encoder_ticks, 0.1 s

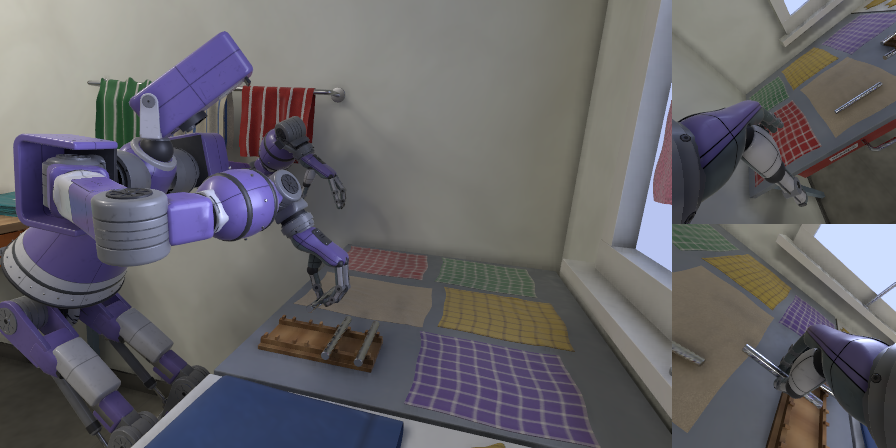R joints 123 37 -84 113 -127 86 -103, 563 -69 840, 0 0 -100, 100 -1 0, 7, tips 16 35 124, 20 58 125, 4 57 125, -13 56 121. L joints 49 79 23 134 81 -96 39, 415 328 953, 0 0 -100, -100 0 0, 96, tips 15 12 123, 21 -106 124, 4 -106 125, -13 -107 122. Torso joints 261. Base. Camera 778 -838 1157, -25 94 -21, 96 27 6
3443,2464,1091,3334,600,3023,872,7,16,35,124,20,58,125,4,57,125,-13,56,121,2603,2942,2307,3572,2968,961,2490,96,15,12,123,21,-106,124,4,-106,125,-13,-107,122,261,0,0,2048

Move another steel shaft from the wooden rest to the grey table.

3446,2379,1088,3292,591,3048,906,0,16,57,116,20,43,120,4,52,122,-12,52,120,2602,2941,2309,3572,2968,960,2490,96,15,12,123,21,-106,124,4,-106,125,-13,-107,122,261,0,0,2048
